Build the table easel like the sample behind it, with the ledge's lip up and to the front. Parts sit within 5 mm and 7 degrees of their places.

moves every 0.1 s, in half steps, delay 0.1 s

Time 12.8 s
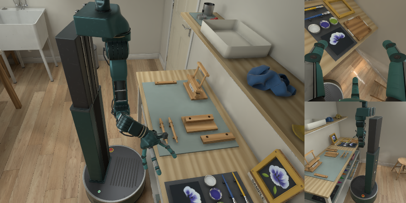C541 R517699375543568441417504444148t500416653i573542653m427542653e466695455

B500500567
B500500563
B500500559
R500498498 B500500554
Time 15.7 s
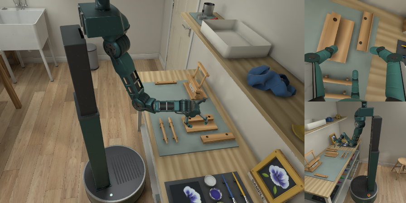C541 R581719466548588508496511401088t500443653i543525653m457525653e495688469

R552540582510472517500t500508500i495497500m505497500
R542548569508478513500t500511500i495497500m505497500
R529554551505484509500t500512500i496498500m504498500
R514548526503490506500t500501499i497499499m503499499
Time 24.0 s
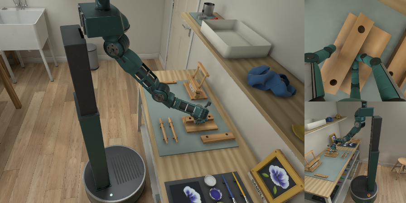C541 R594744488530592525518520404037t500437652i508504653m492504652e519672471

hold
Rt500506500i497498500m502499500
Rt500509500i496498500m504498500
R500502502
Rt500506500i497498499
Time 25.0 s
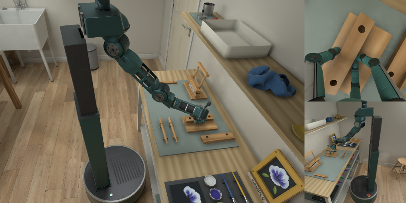C541 R594744488530592525518520404028t500449652i507504654m493504654e519672471

Rt500515498i479488485m521488486
Rt500526493i468482472m531482473
Rt500530491i465480467m534481468
Rt500530491i464479467m535480468
hold
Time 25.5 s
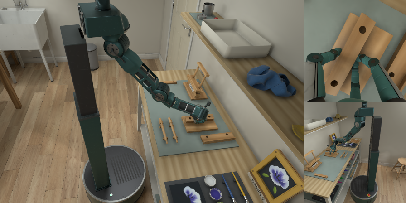C541 R594744489530592525518520404022t500454652i505503653m495503653e519672471

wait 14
R501498494
R501494494
R501486494
R499470496
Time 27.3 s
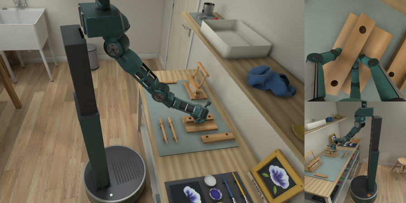C541 R594744488529592525518520404021t500454652i505503653m495503653e519672471

R502454498
R502450502
R496448501
R496462501
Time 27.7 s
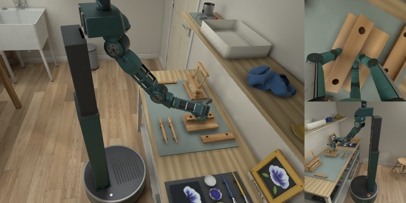C541 R594737488529592524518520404021t500455652i505503654m495503653e517674471

R500480500
hold
R500492498
hold
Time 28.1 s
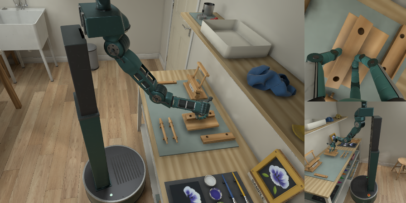C541 R594734488529592524518520404021t500455652i505503654m495503653e516675472

hold
R491492507502506500500
R484490514500514500500
R477490521500520502500
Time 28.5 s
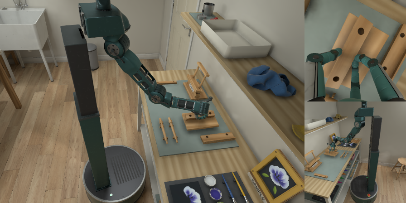C541 R593734489530592524516520403021t500455652i505503654m495503653e515676472

R472490528500526502500
R464490535500532502500
R461488538500538502500
R461486538500538502500
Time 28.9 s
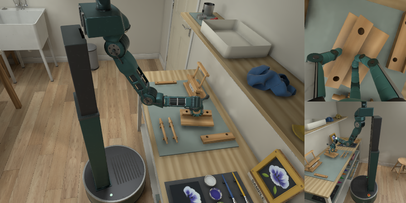C541 R587734495532593516493519402021t500455652i505503654m495503653e503685478

R461486540500538500500
R461486540500538500500
R461488540500538502500
R461486540500538502500
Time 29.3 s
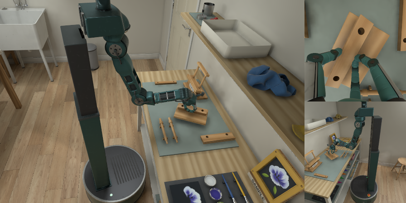C541 R578733504533594505464517408021t500455652i505503654m495503653e489692484

R461488542500538500500
R461488542500538500500
R463490539500538502500
R465494537500536502500
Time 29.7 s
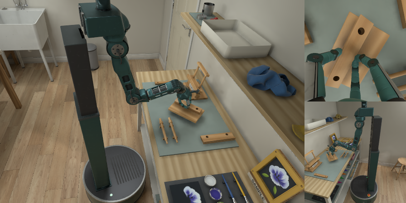C541 R570733513531595494439515422021t500454652i505503654m495503653e479695488

R468504533500532502500
R479518521500522500500
R487530510502510500500
R494528503
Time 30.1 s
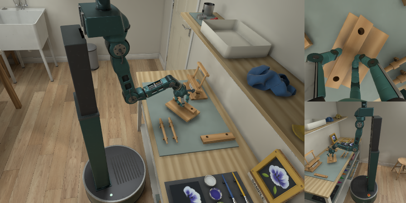C541 R565737519528595488424514436021t500454652i505503654m495503653e475696490

R498516500
R498502500500500498500
hold
hold
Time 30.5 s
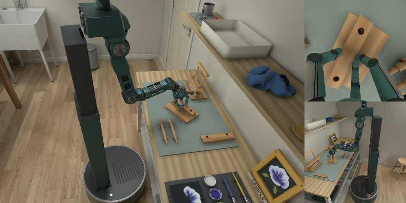C541 R565741519528595488424514436021t500454652i505503654m495503653e474696490

R498500498t500522495i471483477m528484478
Rt500507499i489494494m510494494
Rt500499500i501500500m499500500
Rt500499500
